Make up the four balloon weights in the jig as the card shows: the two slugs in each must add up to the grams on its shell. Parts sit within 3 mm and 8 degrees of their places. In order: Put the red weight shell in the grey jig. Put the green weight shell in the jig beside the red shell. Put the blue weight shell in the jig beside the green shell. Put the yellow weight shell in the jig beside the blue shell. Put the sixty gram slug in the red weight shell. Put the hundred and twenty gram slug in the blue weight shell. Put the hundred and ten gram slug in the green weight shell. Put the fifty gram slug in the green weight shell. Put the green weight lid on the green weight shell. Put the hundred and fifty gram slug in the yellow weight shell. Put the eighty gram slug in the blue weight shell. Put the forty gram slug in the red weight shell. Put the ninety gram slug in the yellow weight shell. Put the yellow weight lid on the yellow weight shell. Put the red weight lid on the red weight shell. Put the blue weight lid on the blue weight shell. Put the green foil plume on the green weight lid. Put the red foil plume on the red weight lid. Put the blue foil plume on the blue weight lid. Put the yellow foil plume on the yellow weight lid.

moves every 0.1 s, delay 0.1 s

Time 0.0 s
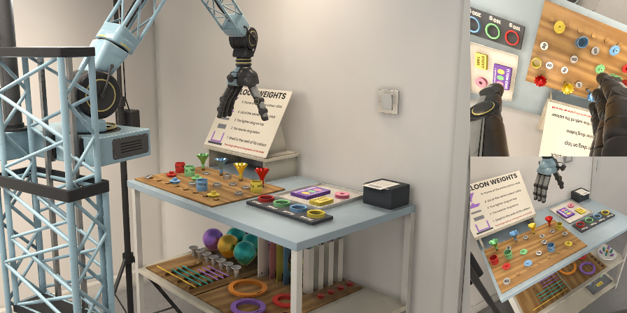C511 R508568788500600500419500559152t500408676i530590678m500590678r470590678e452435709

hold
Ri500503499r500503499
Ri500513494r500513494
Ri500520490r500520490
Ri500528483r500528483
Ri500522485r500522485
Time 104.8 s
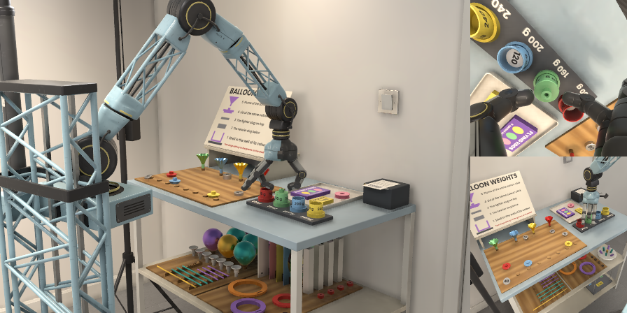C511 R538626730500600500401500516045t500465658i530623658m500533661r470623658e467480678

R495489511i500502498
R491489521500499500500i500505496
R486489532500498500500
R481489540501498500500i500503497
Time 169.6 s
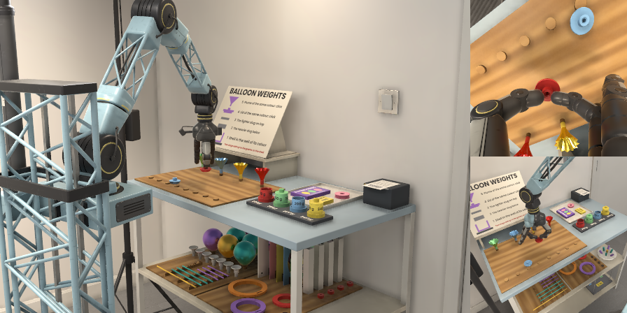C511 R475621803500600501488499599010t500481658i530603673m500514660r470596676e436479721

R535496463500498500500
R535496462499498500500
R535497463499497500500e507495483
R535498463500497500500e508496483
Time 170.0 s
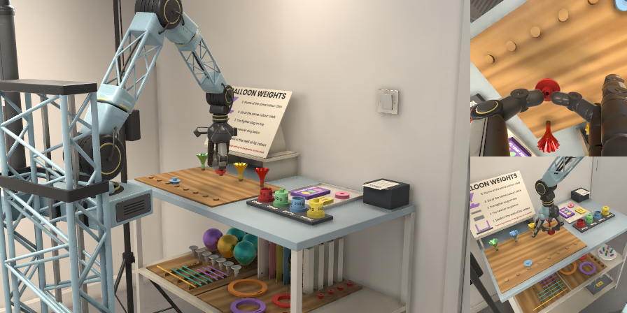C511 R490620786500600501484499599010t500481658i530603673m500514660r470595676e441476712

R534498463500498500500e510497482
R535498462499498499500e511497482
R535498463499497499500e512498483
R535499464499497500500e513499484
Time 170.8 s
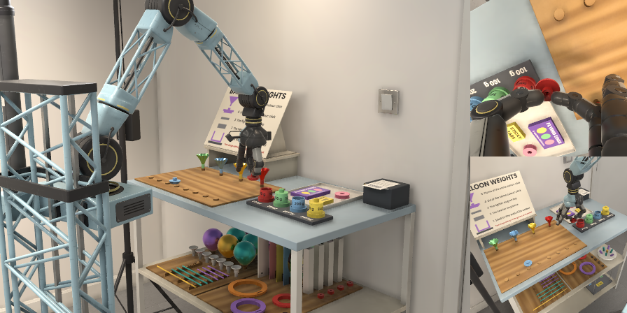C511 R519619754500600501475499597010t500481658i530603673m500514660r470595676e452475697

R522500476499499499500
R514500484499499499500
R507500492
R503500496
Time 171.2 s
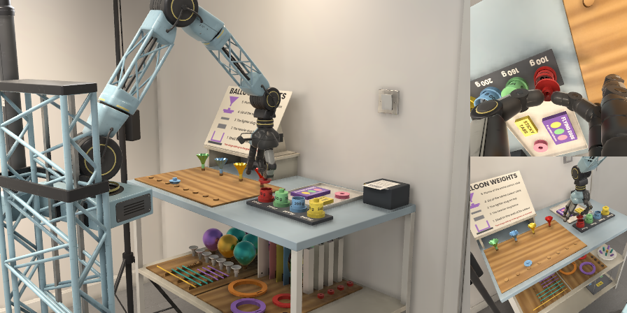C511 R526619746500600500474500597010t500481658i530603673m500514660r470595676e454476694

hold
hold
hold
R501506500
R501512500
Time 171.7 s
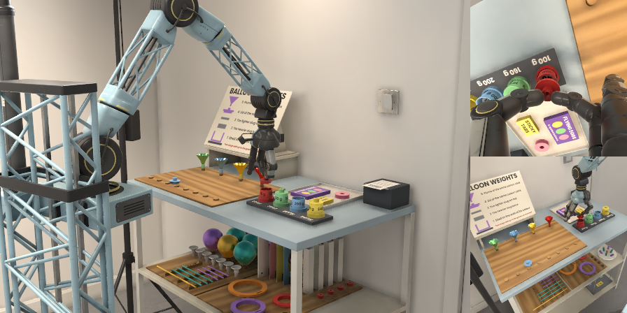C511 R527619746501600500474500597010t500481658i530603673m500514660r470595676e455476694

R501513499
R501511499
R500508499
R500507500
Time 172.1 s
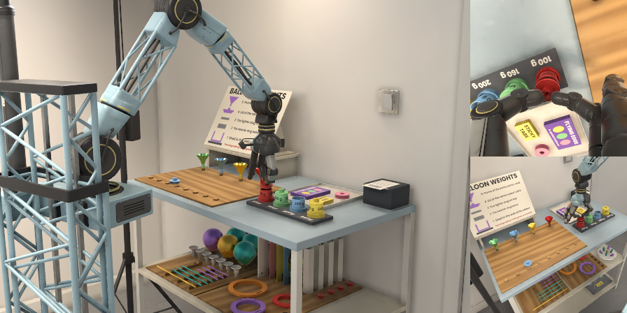C511 R527625746500600500474500597010t500481658i530603673m500514660r470595676e457478696

hold
hold
hold
R500502500t500510495m500486492
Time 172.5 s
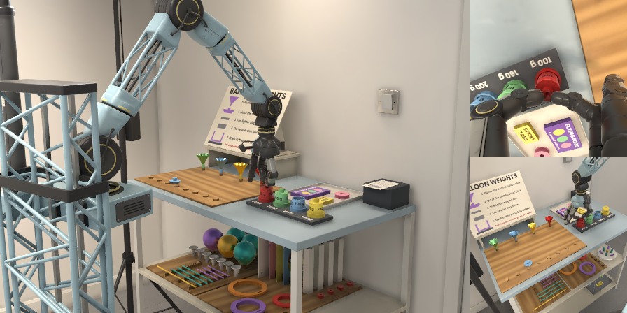C511 R527626746500600500474500597010t500481658i530603673m500514660r470595676e458478696

R500505500500499501500t500511494m500483490
R500507500t500512494m500482490
R500509500
R500508500
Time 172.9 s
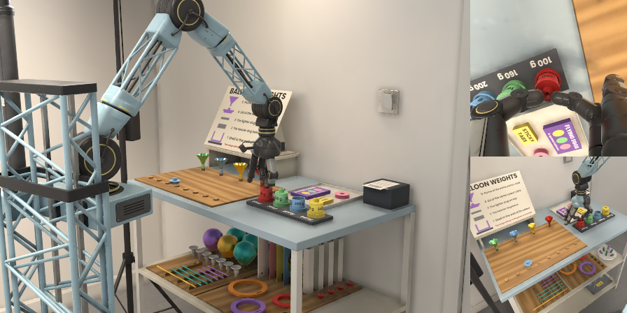C511 R527626746500600500473500596010t500481658i530603673m500514660r470595676e459479696

hold
R500504500
R500500500
R500496500
R500493499
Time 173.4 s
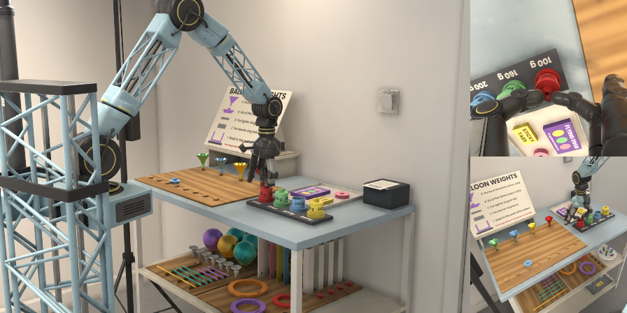C511 R527626746500600500473500596010t500481659i530603673m500514661r470595676e458478696

R500493499
hold
hold
hold
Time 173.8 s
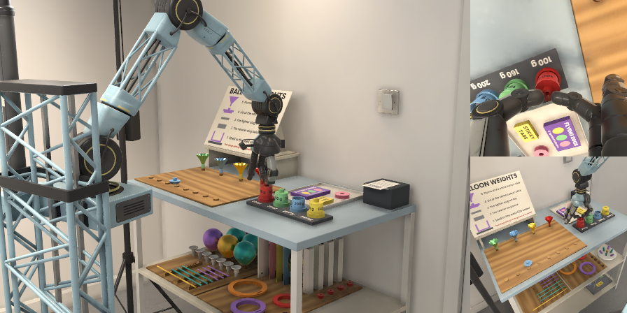C511 R527624746500600500473500596010t500481659i530603673m500514661r470595676e457478695

hold
R500504500500501500500
R500508500
R500507500
hold
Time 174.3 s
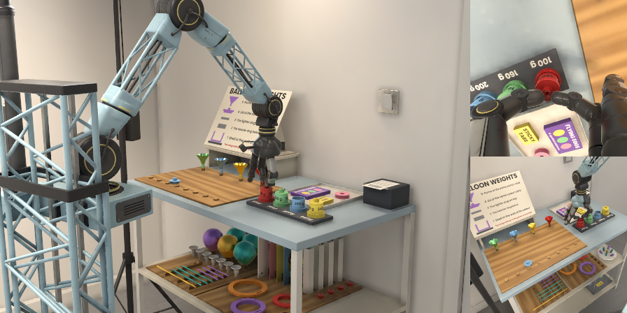C511 R527626746500600500474500597010t500481659i530603673m500514661r470595676e458479696

hold
Rt500506497i500503498m500490495
Rt500500501i500501500m500499500
Rt500499500m500501500
hold
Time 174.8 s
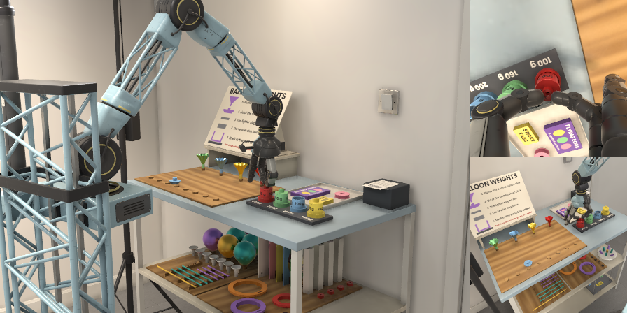C511 R527626746500600500474500597010t500481659i530603674m500514661r470595676e458479696

Rt500498500i500501500m500502500
Rt500498500m500502500r500502499
Rt500494500i500503498m500507500r500505497
Rt500493500i500509494m500510500r500517491
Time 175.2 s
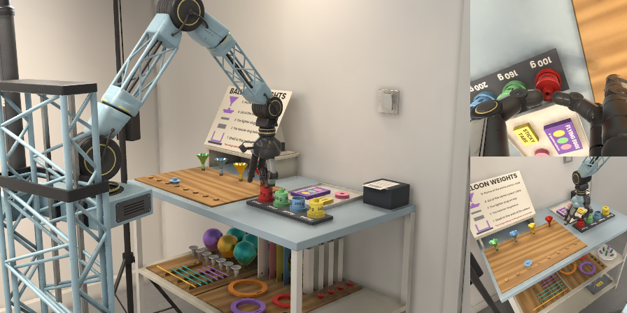C511 R527627746500600500474500597016t500478659i530603673m500517661r470597675e458479696

Rt500496499i500516489m500508499r500519489
Ri500513491m500503500r500518489
Ri500507495r500511491
Ri500505496m500499500r500509493
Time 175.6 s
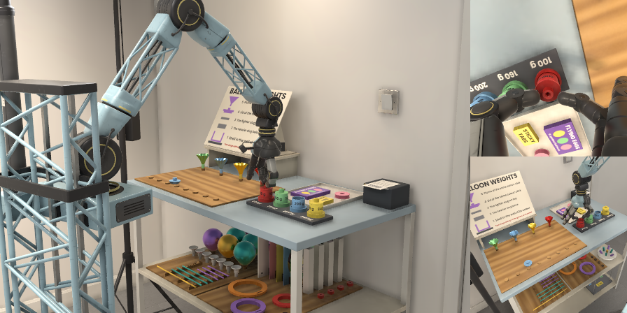C511 R527627746500600500474500597027t500474658i530617664m500524660r470618663e458479696

R499497501i500506495
R498491502r500503497
R494489505500499499500i500505495r500505496
R487491510500498499500
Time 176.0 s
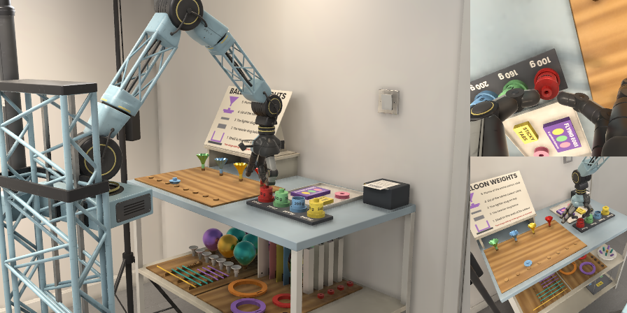C511 R525623747500600500473500596026t500474658i530621660m500524660r470619662e456477696

R477493518500496500500i500503497r500503497
R469494526500495500500i500503497r500505496
R464496529500494500500i500503497
R462498531500494500500i500503497
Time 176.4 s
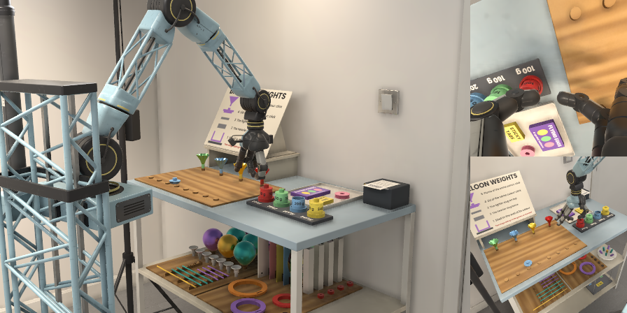C511 R514621757501600500467500594026t500474658i530619662m500524660r470621660e450475698

R462499532500494500500i500503497r500504496
R461500532500493501500i500503497
R461501531500493501500i500503497r500503497
R461502531500493500500i500503497r500504496
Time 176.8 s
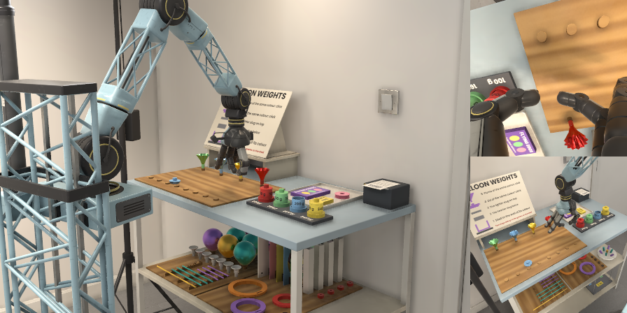C511 R497621771500600500458500591026t500474658i530617664m500524660r470622660e444474703

R461503531500494500500
R461503532501494500500i500505496
R462503532501493500500i500506495r500503497
R462504531500493501500i500505496
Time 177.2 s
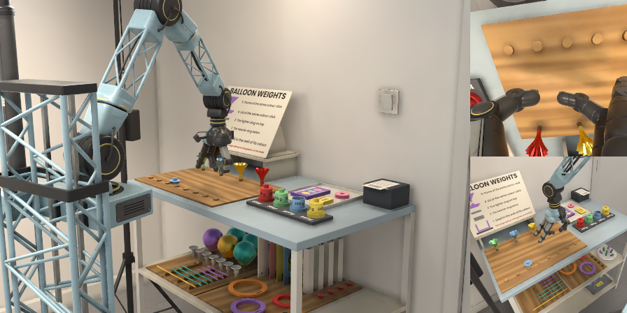C511 R480623785501600500449500586026t500474658i530618663m500524660r470622660e439475710

R461505531500493501500i500505496
R461505531500494500500i500505496
R461504531501494500500i500505496
R461505532501493500500r500503497
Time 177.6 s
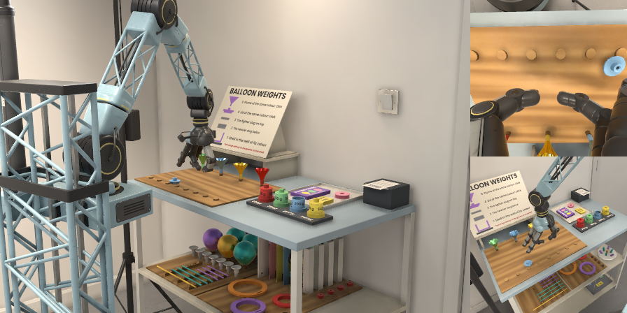C511 R463625799501600500441500581026t500474658i530623659m500524660r470621660e435477718

R462505532500493500500
R461504531500493500500i500502498
R463504529501494500500r500503497
R467503526501495501500
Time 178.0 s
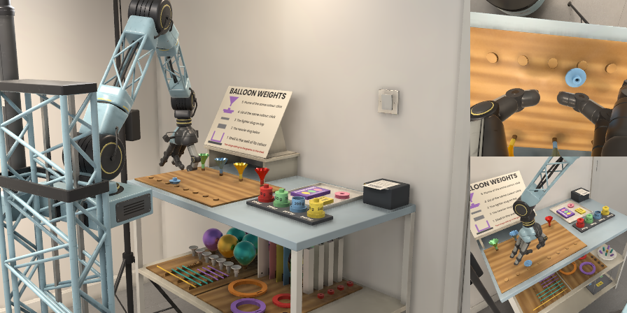C511 R447627812501600500433501574026t500474658i530623659m500524660r470620661e431481727

R475503521500496501500
R484503513500497500500r500503497
R491501507501498500500
Rr500503497
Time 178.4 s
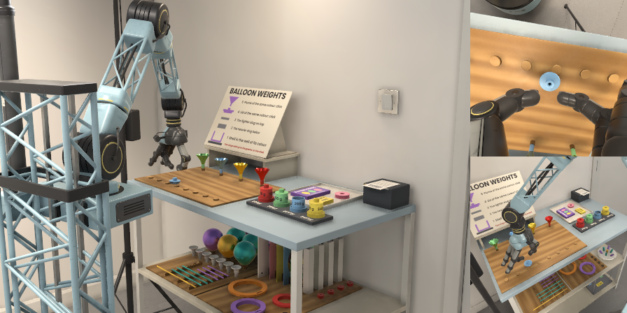C511 R439628819501600500429500571026t500474658i530623659m500524660r470618663e429483732

Rr500503497
R500500500
hold
R500504500
R500511500r500506495
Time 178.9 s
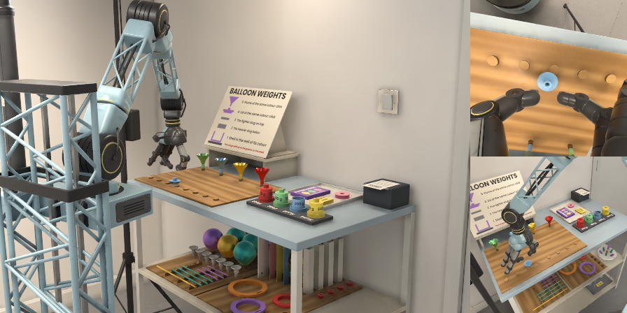C511 R438628819500600501429500571026t500474658i530623659m500524660r470616665e429483732

R499517500
R499518499
R500515499r500505496
R500511499r500505496
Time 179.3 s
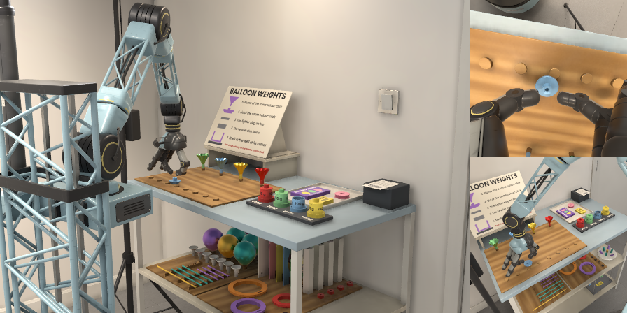C511 R438635819500600500429500571026t500474658i530623659m500524660r470618663e430486735

R500507500r500505496
R500502500500500500500r500504496
hold
hold
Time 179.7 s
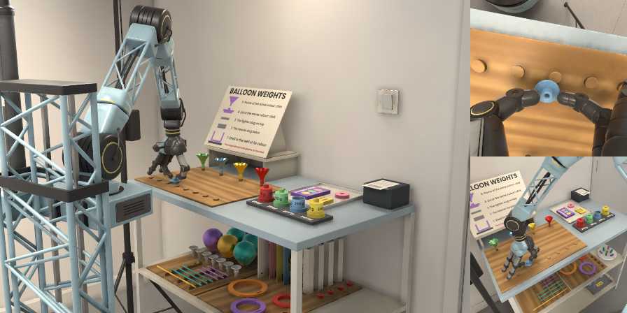C511 R438637819500600500429500571026t500474658i530623659m500524660r470623658e430487736

hold
Rt500503500i500502498m500496500
Rt500505500m500495500
Rm500495500
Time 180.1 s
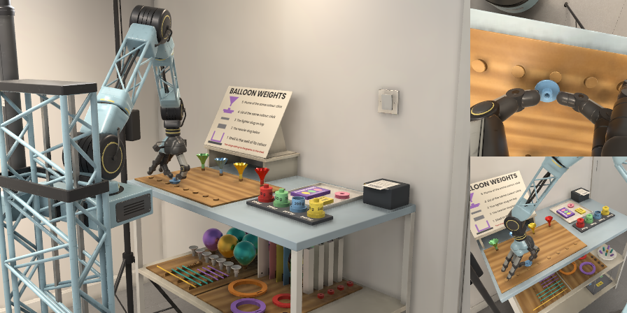C511 R438637819500600500429500571021t500476658i530623659m500521660r470624657e430487736

Rt500504500m500495500
Rt500503500m500495500
Rt500503500m500495500
Rt500504500m500495500
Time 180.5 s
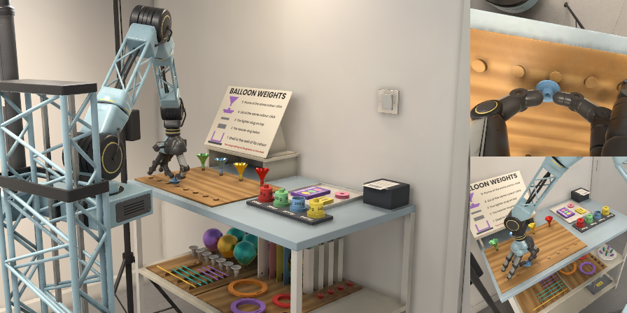C511 R438637819500600500429500571012t500480658i530622659m500515661r470624657e430487736

Rt500500499m500498499
Rt500502498i500500499m500495497r500497503
Ri500498501r500494505
R500499500t500503499i500498502m500495498r500493506
R500497500t500504499i500499500m500495498r500493506
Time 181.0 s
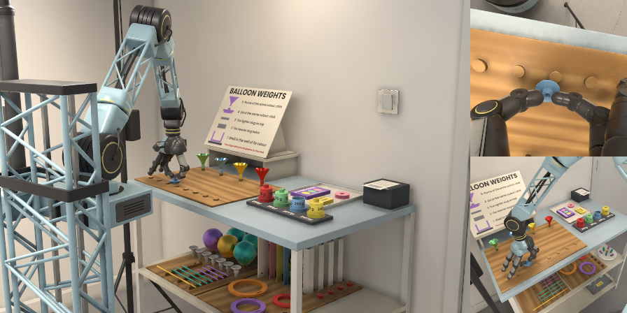C511 R438637819500600500429500571011t500480658i530617663m500514660r470621660e430487736

R500493500t500504498i500500499m500494497r500492506
R501489499t500505498i500499501m500493497
R506486494500499500500
R513486488500498500500t500506497i500501499m500491496r500495503
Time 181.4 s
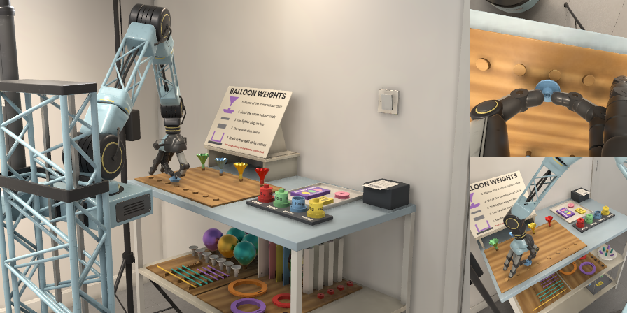C511 R439634819500600500429500571010t500480658i530613667m500514660r470612667e430485733

R522486481500497500500i500499501m500490495r500493504
R530487473500495500500t500507496i500497502r500492505
R535488467499494501500i500498501m500488494r500492505
R538489465499494501500t500508496i500498501r500492504
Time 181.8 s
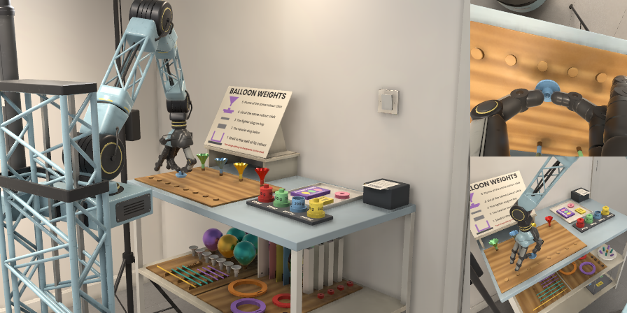C511 R449628809500600501425500566010t500481658i530611668m500514660r470605671e435480723

R539490465500494500500i500495503
R539490465500494500500i500493504r500495502
R539490465499494500500
R539492465499494500500i500494503r500497501
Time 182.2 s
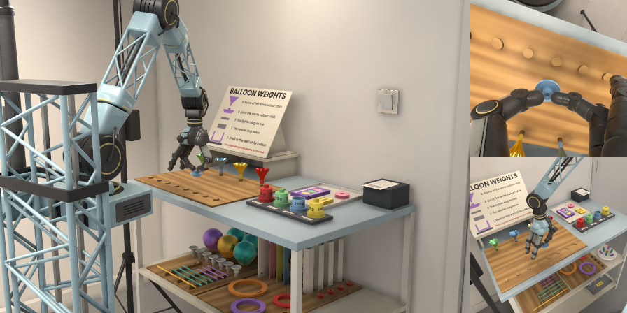C511 R466623793500600501419499559010t500481658i530605671m500514660r470597675e440475711

R539492465499495500500i500494503
R539493464499495500500
R539494465500494500500i500495502r500499501
R539494465500494499500
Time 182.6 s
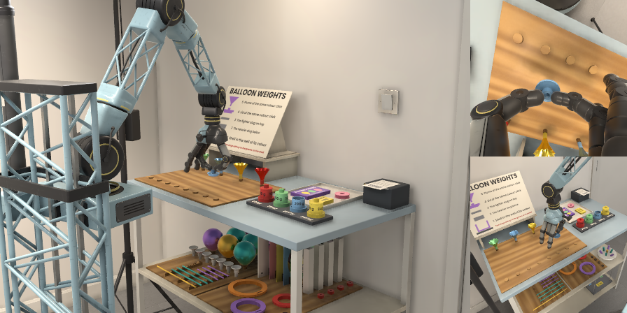C511 R483620778499600500414499551010t500481658i530599674m500514660r470595676e445473700

R539494464499494499500i500496502
R538495465499494500500
R539497465500494500500
R539497465500494500500
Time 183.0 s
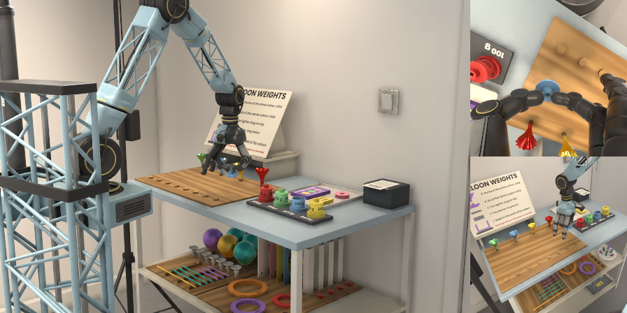C511 R499618762500600500410500543010t500481658i530595676m500514660r470594677e449472691

R539498465499494500500
R539499465499494499500
R538499464500494499500
R538498464500494500500
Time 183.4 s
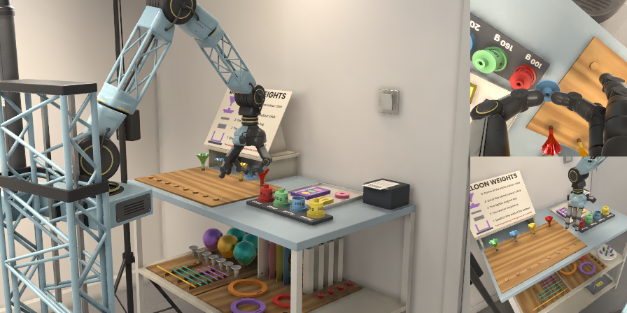C511 R516617747500600500406500534010t500481658i530595677m500514660r470594677e455473683

R539500465500495500500
R539502466500495499500
R539502465499494499500
R539502464499494500500
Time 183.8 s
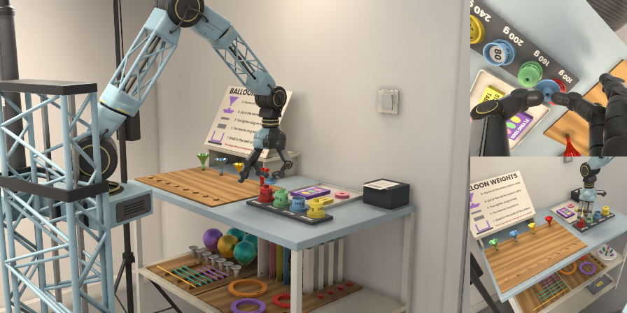C511 R533617731500600500403500526010t500481658i530594677m500514660r470594677e462476676

R536503467500494500500e516509488
R532503471500495499500
R524502478500497499500
R516502485500498499500
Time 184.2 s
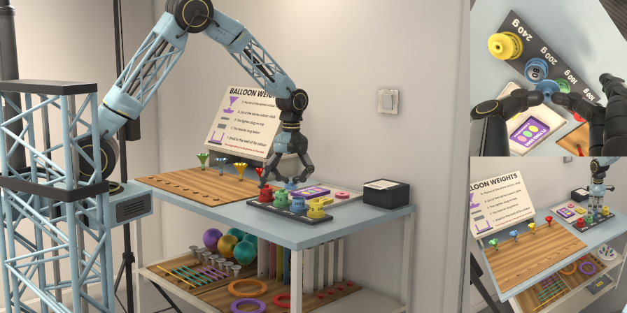C511 R548618717499600500402499518010t500481658i530594677m500514660r470594677e469480671

R508502492
R502501498
hold
hold
